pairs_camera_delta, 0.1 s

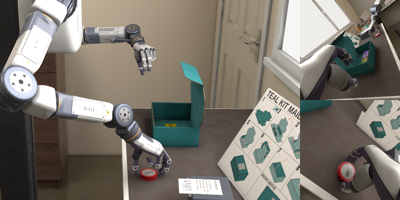R -3 219 1410, -4 94 35, 98 -4 21, 66, tips 15 8 125, 24 88 125, 6 89 125, -10 40 65, -21 39 59. L -23 -127 1912, 17 97 -16, -33 21 92, 43, tips 15 -18 125, 23 -76 125, 6 -76 126, -10 -40 66, -21 -39 59. Base. Camera 720, 3 -94 -35

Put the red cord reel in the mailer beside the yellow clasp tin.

R: position x=+0 y=+5 z=+2 rotation rx=+0.0 ry=+0.1 rz=+0.0 grip=-2 thumb thumb_x=+0 thumb_y=+0 thumb_z=+0 index index_x=+0 index_y=-2 index_z=+0 middle middle_x=+0 middle_y=-2 middle_z=+0 ring ring_x=+0 ring_y=+0 ring_z=+1 little little_x=+0 little_y=+0 little_z=+1 | L: position x=+0 y=+0 z=+0 thumb thumb_x=+0 thumb_y=+0 thumb_z=+0 ring ring_x=+0 ring_y=+0 ring_z=-1 little little_x=+0 little_y=+0 little_z=+0 | base forward=+0 left=+0 turn_left=+0.0
